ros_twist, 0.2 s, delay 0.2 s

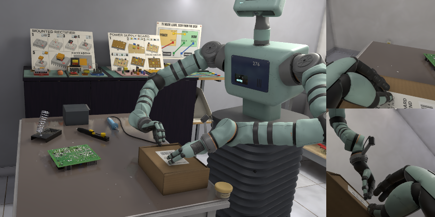R 520 -51 90, 20 80 -57, 13 55 82, 14, tips 13 27 104, 18 54 105, 3 54 105. L 569 73 88, 22 -74 -64, -96 -28 0, 3, tips 13 -32 105, 17 -48 106, 3 -47 106. Base. Camera 1190 764 513, -61 -74 -27, -78 62 7

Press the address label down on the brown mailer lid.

right_twist: {linear: {x: 0.000, y: 0.000, z: 0.000}, angular: {x: 0.00, y: 0.00, z: 0.00}}
right_gripper: {position: 0.023}
right_thumb: {thumb_x: 0.000, thumb_y: 0.000, thumb_z: 0.000}
right_index: {index_x: 0.000, index_y: 0.000, index_z: 0.000}
right_middle: {middle_x: 0.000, middle_y: 0.000, middle_z: 0.000}
left_twist: {linear: {x: -0.108, y: -0.015, z: -0.001}, angular: {x: 0.00, y: 0.00, z: 0.00}}
left_gripper: {position: 0.006}
left_thumb: {thumb_x: 0.000, thumb_y: 0.000, thumb_z: 0.000}
left_index: {index_x: 0.000, index_y: 0.000, index_z: 0.000}
left_middle: {middle_x: 0.000, middle_y: 0.000, middle_z: 0.000}
cmd_vel: {linear: {x: 0.000, y: 0.000}, angular: {z: 0.00}}
